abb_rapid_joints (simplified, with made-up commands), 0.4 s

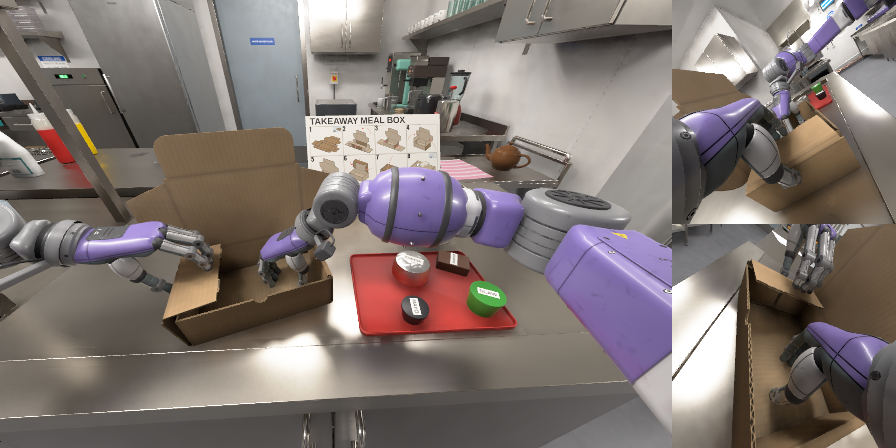R joints 112 36 -85 103 82 -55 2, 517 0 915, 0 0 -100, 43 90 0, 46, tips 14 16 125, 21 77 126, 4 77 125, -13 78 121. L joints 85 56 -46 91 128 -69 -64, 512 159 984, 5 -48 -87, -8 87 -49, 60, tips 15 -7 124, 21 -82 126, 4 -82 125, -12 -78 122. Torso joints 376. Base. Head -14 34. Camera 188 -22 1274, 80 -20 -56, -25 -97 0
T_ROB_R: MoveAbsJ [112.5,36.0,-85.1,102.6,82.5,-54.6,2.4], v10, fine, tool0;
T_ROB_R: g_MoveTo 46.0;
T_ROB_R: Set_thumb [14.5,16.0,124.6];
T_ROB_R: Set_index [20.9,77.2,125.6];
T_ROB_R: Set_middle [3.8,76.8,125.1];
T_ROB_R: Set_ring [-12.9,77.8,121.5];
T_ROB_L: MoveAbsJ [85.1,56.3,-45.7,91.2,128.5,-69.1,-63.6], v10, fine, tool0;
T_ROB_L: g_MoveTo 60.4;
T_ROB_L: Set_thumb [14.9,-6.6,124.2];
T_ROB_L: Set_index [20.7,-81.6,125.6];
T_ROB_L: Set_middle [3.9,-82.4,125.1];
T_ROB_L: Set_ring [-12.4,-78.0,121.9];
Set_torso [376.2];
Set_base [0.0,0.0,0.0];
Set_head [-14.3,34.3];

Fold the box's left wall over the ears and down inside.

T_ROB_R: MoveAbsJ [112.0,36.1,-85.3,102.6,82.1,-54.1,2.3], v10, fine, tool0;
T_ROB_R: g_MoveTo 43.7;
T_ROB_R: Set_thumb [16.5,18.5,123.7];
T_ROB_R: Set_index [20.8,78.0,125.7];
T_ROB_R: Set_middle [3.8,76.0,124.6];
T_ROB_R: Set_ring [-12.9,77.7,121.4];
T_ROB_L: MoveAbsJ [85.6,56.1,-46.0,91.3,127.9,-69.2,-63.0], v10, fine, tool0;
T_ROB_L: g_MoveTo 54.0;
T_ROB_L: Set_thumb [14.9,-10.6,124.2];
T_ROB_L: Set_index [20.7,-80.2,125.6];
T_ROB_L: Set_middle [3.9,-80.4,125.1];
T_ROB_L: Set_ring [-12.4,-75.7,121.9];
